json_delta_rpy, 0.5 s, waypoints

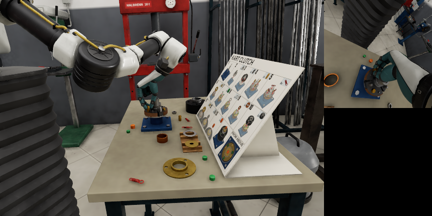R 340 -399 946, 0 0 -100, -32 95 0, 1, tips 15 39 124, 24 58 125, 6 51 125, -10 43 56, -22 42 51. Base. Camera -266 -826 1185, 81 49 -32, 50 -86 -5

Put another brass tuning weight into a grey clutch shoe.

{"arm": {"position": {"x": 3.1, "y": 3.4, "z": -1.9}, "rotation": {"roll": -0.1, "pitch": 0.1, "yaw": 0.0}, "grip": 0.00, "thumb": {"thumb_x": 2.6, "thumb_y": 9.0, "thumb_z": -2.9}, "index": {"index_x": -1.9, "index_y": -9.1, "index_z": -3.2}, "middle": {"middle_x": 0.1, "middle_y": -0.1, "middle_z": 0.1}, "ring": {"ring_x": -0.3, "ring_y": -0.6, "ring_z": -0.5}, "little": {"little_x": -0.2, "little_y": -0.1, "little_z": 0.4}}, "base": {"forward": 0.0, "left": -0.3, "turn_left": 0.0}}
